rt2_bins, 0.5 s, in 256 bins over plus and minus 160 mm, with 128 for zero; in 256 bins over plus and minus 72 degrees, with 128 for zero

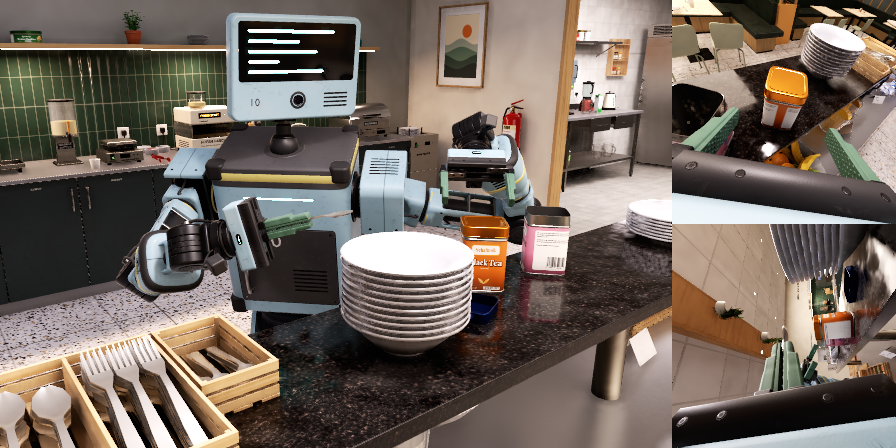R 556 150 129, -1 96 26, 0 26 -96, 2. L 354 442 131, 88 1 -48, 1 -100 1, 110. Camera 1451 343 383, -95 -15 -27, -15 99 0

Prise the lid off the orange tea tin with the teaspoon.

0 128 128 128 128 128 128 254 146 128 122 130 123 130 0
